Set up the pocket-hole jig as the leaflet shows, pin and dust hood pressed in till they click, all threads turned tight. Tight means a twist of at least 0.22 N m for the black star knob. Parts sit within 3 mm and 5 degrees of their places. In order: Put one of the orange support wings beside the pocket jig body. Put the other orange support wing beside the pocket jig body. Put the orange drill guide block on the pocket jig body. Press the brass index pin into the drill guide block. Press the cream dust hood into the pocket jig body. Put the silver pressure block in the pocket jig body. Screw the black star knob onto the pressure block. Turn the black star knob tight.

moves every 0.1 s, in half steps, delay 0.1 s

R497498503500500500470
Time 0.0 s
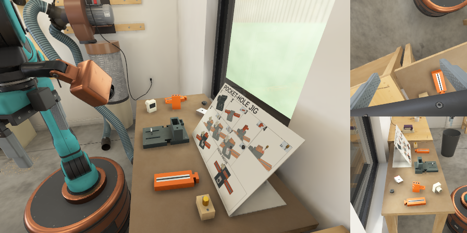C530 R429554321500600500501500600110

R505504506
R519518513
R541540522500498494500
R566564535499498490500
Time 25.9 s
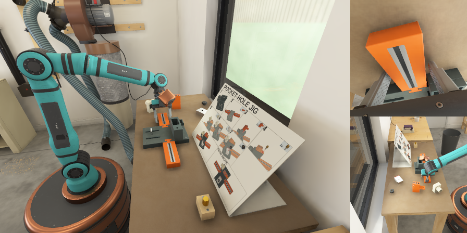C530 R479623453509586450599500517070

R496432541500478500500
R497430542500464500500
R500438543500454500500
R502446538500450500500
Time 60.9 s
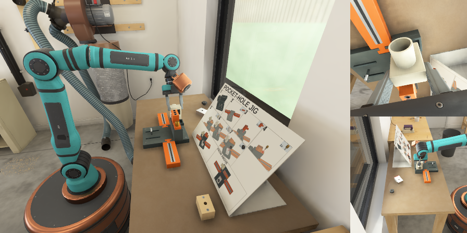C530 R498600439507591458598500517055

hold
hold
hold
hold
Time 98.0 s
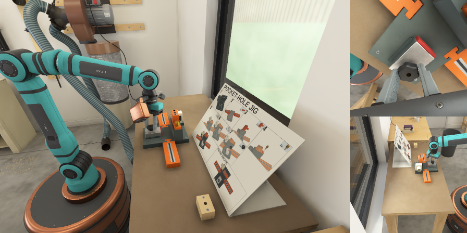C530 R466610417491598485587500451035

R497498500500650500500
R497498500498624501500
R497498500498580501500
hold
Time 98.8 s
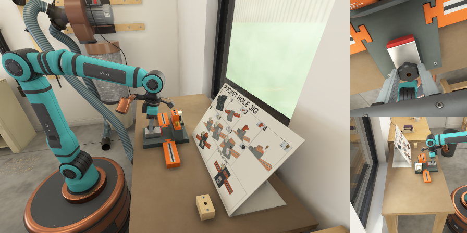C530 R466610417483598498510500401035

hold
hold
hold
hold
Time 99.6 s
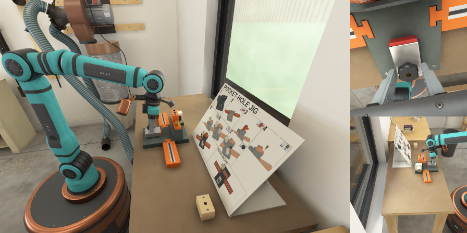C530 R466610417483598494536500407045

R497496500498352501500
R499498498499350498500
R497498500499350498500
R500498500499350498500
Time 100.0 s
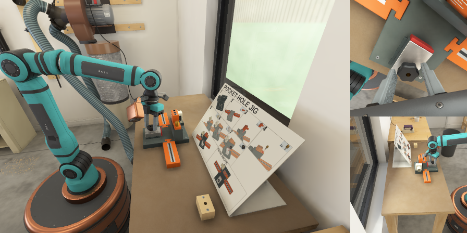C530 R466610417492598484592501460045

R500496500499350498500
R500498500499352498500
R498498501500354497500
R498498501500358497500
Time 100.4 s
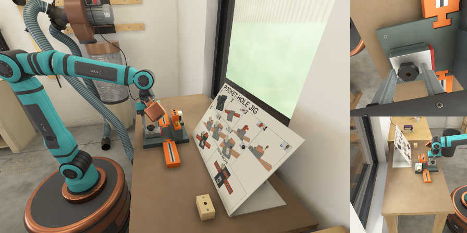C530 R467610417504598483596501528045

R498498501500362497500
R498498501500364497500
R500498500500366497500
R499498498502368499500
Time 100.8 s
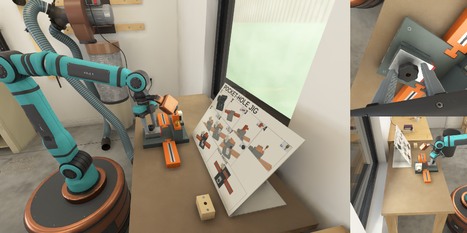C530 R467610417516598492544500590045

R498498501500368500500
R498498501500368500500
R498496501502366499500
R497496500502362499500
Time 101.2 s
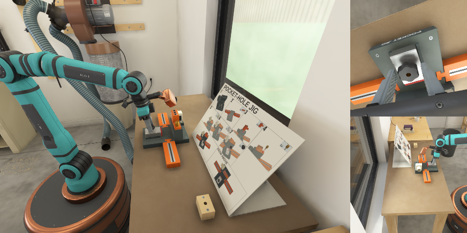C530 R467610417517598502485501599045

R497498500502360499500
R498498501500356500500
R497498503500354500500
R498498501501352502500
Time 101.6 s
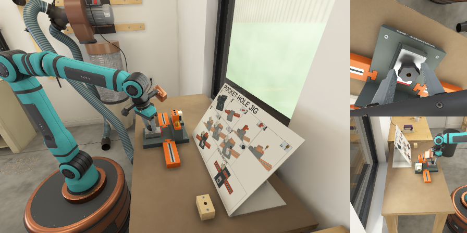C530 R467610417510598514416501554045

R497498500501350502500
R497498500501348502500
R497498500501348502500
R497498500500368503500
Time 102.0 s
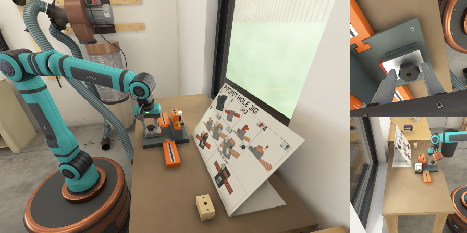C530 R466610417497598518403501478045

R497498500498410501500
hold
hold
hold
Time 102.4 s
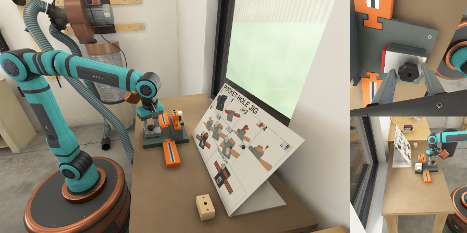C530 R466610417490598515418501442045

hold
hold
R498498501500500500460
R497498500500500500460
R498498501500500500464
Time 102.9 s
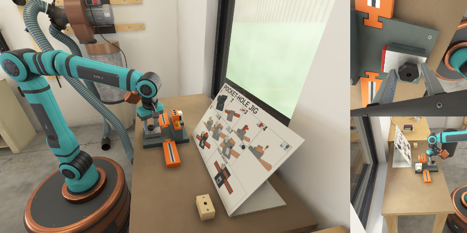C530 R466610417490598515419500442035

hold
R498498501500520500500
R498498501500562500500
R498498501500606500500
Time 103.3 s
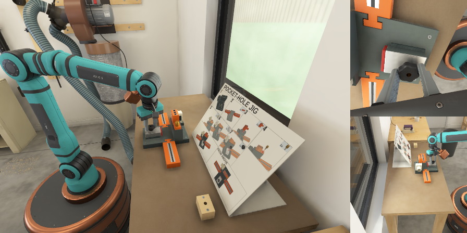C530 R466610417490598515417500445035

R498498501500634500500
R500498500500646500500
R500498500502650499500
R500498500502650499500
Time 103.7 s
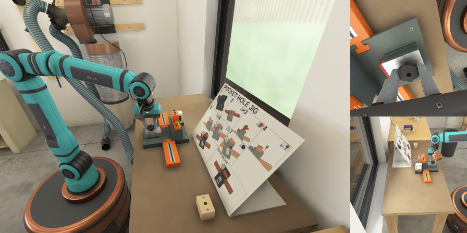C530 R466610417504598517402500519035

R500498500502646499500
R500498500502642499500
R500498500502640499500
R500498500502638499500
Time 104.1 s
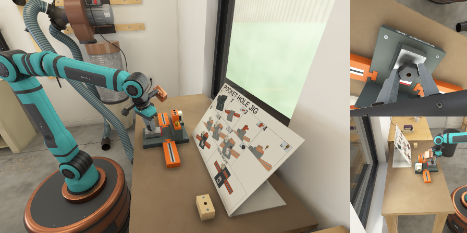C530 R467610417515598510443500582035

R500498500502636499500
R500498500502634499500
R499498498500632500500
R499498498500632500500
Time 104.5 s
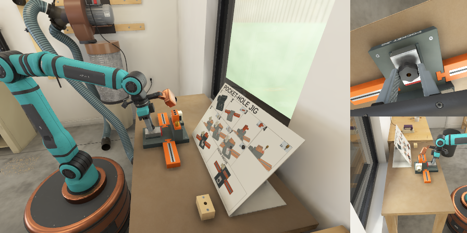C530 R467610417518598498511500599035

R499498498500632500500
R499498498499634498500
R499498498499636498500
R499498498499640498500
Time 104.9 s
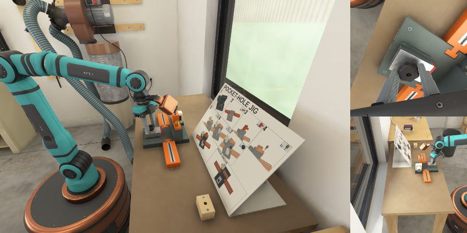C530 R466610417512598487573500568035

R499498498499642498500
R499498498499646498500
R499498498500648500500
R497498500500650500500
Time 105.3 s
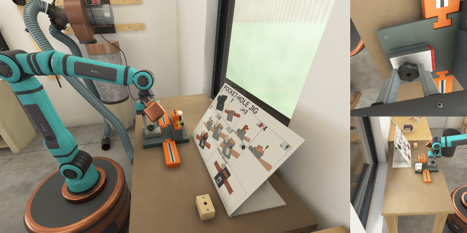C530 R466611417501598482600500509035

R497498500500652500500
R497498500500652500500
R497498500500652500500
R497498500500652500500
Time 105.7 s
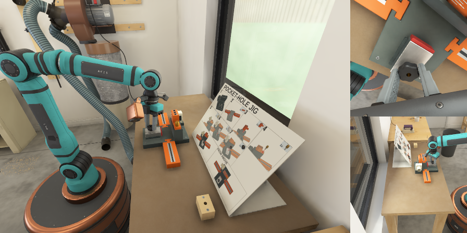C530 R466611417487598488569500427035

R497498500498642501500
R497498500498602501500
R497498500498558501500
hold
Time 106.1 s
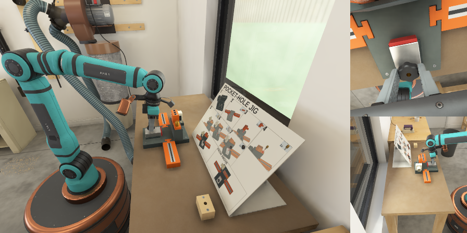C530 R466611417483598498513500401035

hold
hold
hold
R497498500498500501510
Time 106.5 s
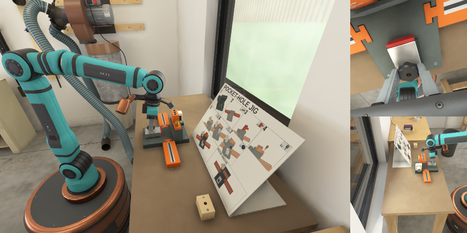C530 R466611417482598498510500401035

hold
hold
R500498500500500500500
R500498500500490500500
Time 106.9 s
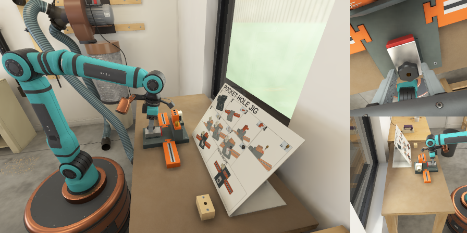C530 R466611417482598498510500401045

R500498500500452500500
R499498498500408500500
R497498500500372500500
R497496500500356500500
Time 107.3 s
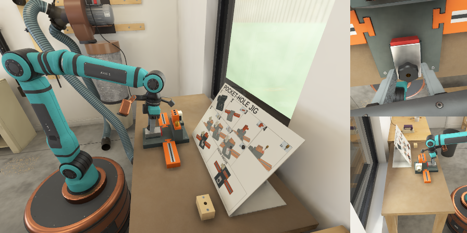C530 R466611417484598492545500411045

R497496500499350498500
R500498500499350498500
R500498500499348498500
R500498500499350498500
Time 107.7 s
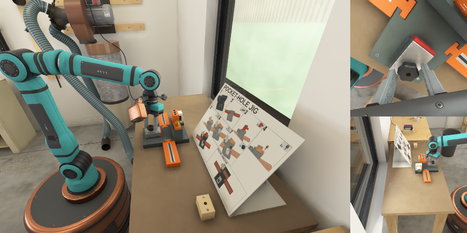C530 R466611417494598483595501469045

R500498500499350498500
R497498500499354498500
R498498501500356497500
R497498500502360499500
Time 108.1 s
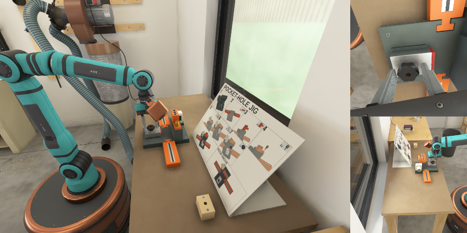C530 R467611417508598484589501546045

R500498500502362499500
R500496500502366499500
R498498501500368497500
R498498501500368497500
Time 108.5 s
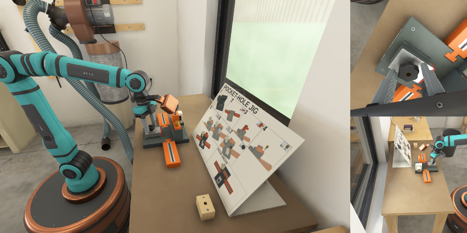C530 R467611417516598493536500593045

R498498501502368499500
R498498501502366499500
R498498501502364499500
R497498500500364500500
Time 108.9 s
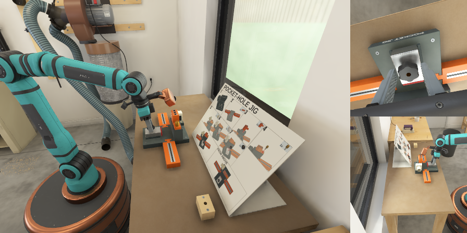C530 R467611417517598506467500594045

R497498500500362500500
R497498500500360500500
R498498501500354500500
R498496501501352502500
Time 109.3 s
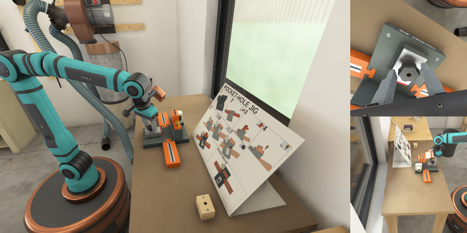C530 R467611417509598515412501547045

R497498500501350502500
R497498500501348502500
R497498500501352502500
R497498500500384503500
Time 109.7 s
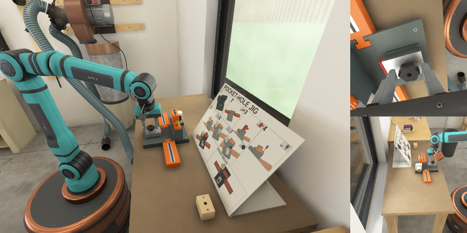C530 R466611417496598518405501469045

R497498500498428501500
hold
hold
hold
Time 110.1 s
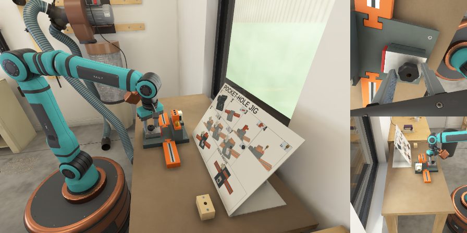C530 R466611417490598515419501441045

hold
R498498501500500500460
R498498501500500500460
R498498501500500500460
R498498501500500500490
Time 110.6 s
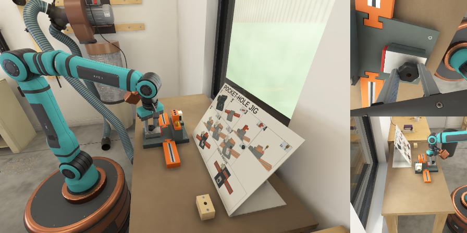C530 R466611417490598515419500441035

R498498501500504500490
R498498501500536500490
R498498501500580500500
R498498501500620500500
R498498501500642500500
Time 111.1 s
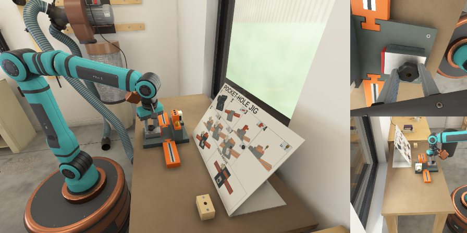C530 R466611417493598516408500460035

R498498501500648500500
R500498500500650500500
R500498500500648500500
R500498500502644499500
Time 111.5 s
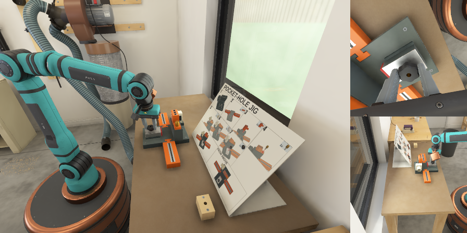C530 R466611417507598516407500536035

R500498500502642499500
R500498500502638499500
R500498500502638499500
R500498500502636499500
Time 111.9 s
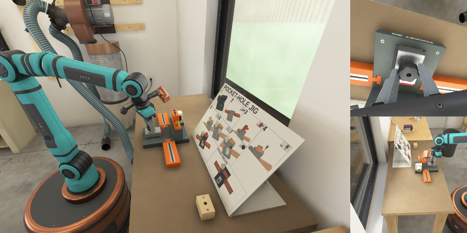C530 R466611417516598507457500590035

R500498500502634499500
R500498500502632499500
R500498500499632498500
R499498498499632498500
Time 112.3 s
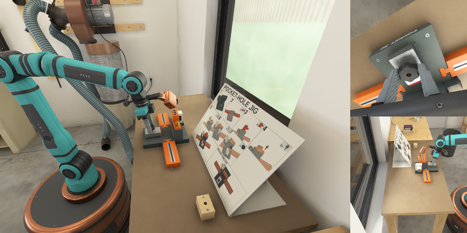C530 R466611417517598495526500596035

R499498498499634498500
R499498498499638498500
R499498498499640498500
R499498498499644498500
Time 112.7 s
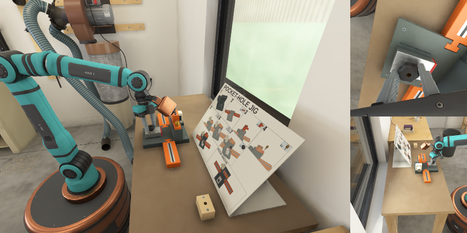C530 R466611417510598485583500555035

R499498498499646498500
R499498498499650498500
R499498498500652500500
R499498498500652500500
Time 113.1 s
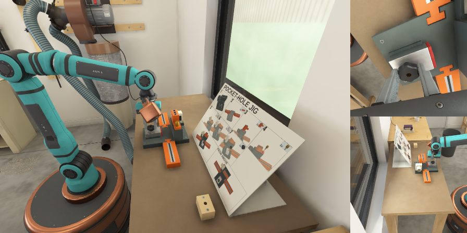C530 R466611417496598483598500481035

R497498500500652500500
R497498500500652500500
R497498500500652500500
R497498500498628501500
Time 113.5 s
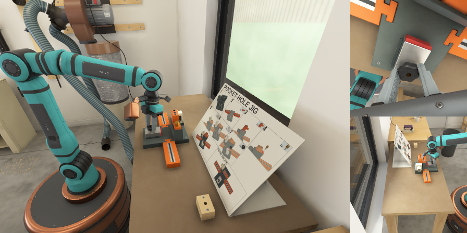C530 R466611417485598491554500416035

R497498500498584501500
hold
hold
hold
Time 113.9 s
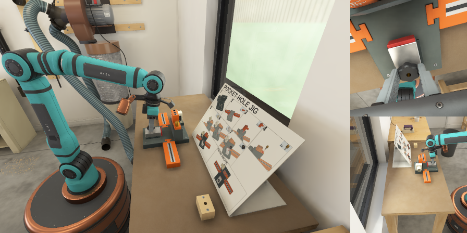C530 R466611417482598498511500401035

hold
hold
R497498500500502500510
hold
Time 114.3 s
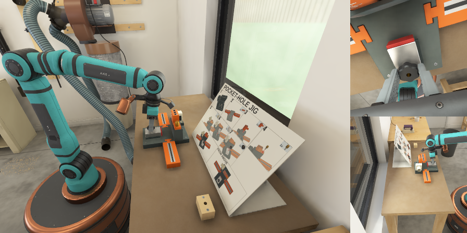C530 R466611417482598498511500401045

hold
hold
R500498500500476500500
R499498498500432500500
R499498498500390500500
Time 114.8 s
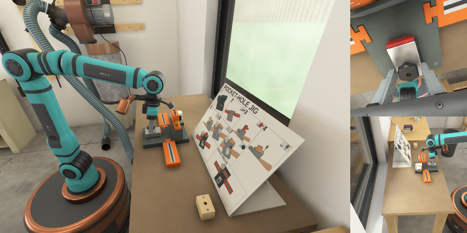C530 R466611417482598498514500401045

R497498500497364500500
R498496501497352500500
R498498501499350498500
R499498498500348500500
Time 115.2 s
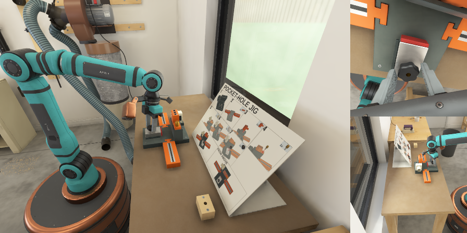C530 R466611417488598487574500433045

R499498498500348500500
R500496500499350498500
R500498500499352498500
R500496500500354497500
